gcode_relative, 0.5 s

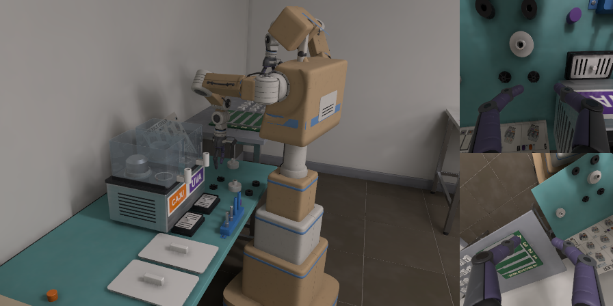R 349 -330 474, 9 -2 -100, 30 95 1, 52, tips 0 -35 146, 0 34 146. L 349 110 147, 1 1 -100, -27 96 1, 50, tips 0 38 146, 0 -29 146. Base. Camera -625 1471 868, 52 -77 -37, -82 -57 3

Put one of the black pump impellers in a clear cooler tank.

T2 G91 G1 X29.4 Y-1.5 Z-75.3 A-0.4 B1.1 C0.1 S52.4
T2 M100 (index) 0.0 -6.4 1.3
